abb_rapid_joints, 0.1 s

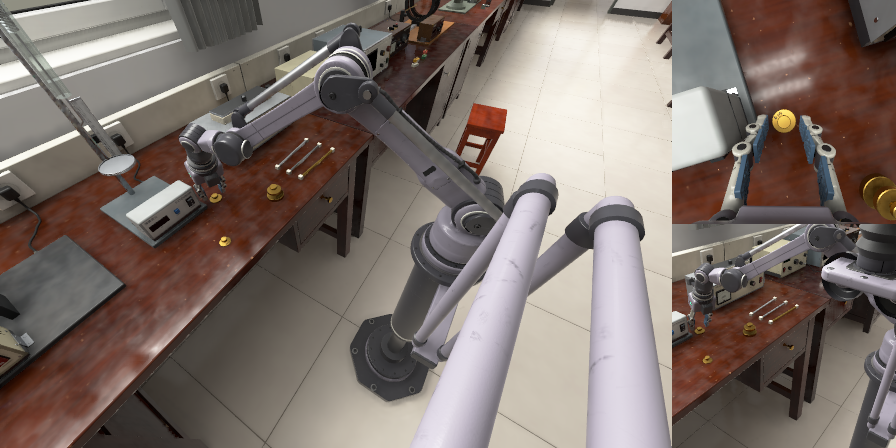R joints -14 55 124 -12 71 -146, 663 114 40, 36 -11 -92, -31 -95 -1, 42. Camera 41 415 582, 34 -55 -77, -85 -53 0
MoveAbsJ [-13.7,54.7,124.0,-11.8,70.8,-146.0], vmax, fine, tool0;
g_MoveTo 42.4;

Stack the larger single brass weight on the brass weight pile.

MoveAbsJ [-13.5,56.1,124.7,-11.8,70.7,-146.1], vmax, fine, tool0;
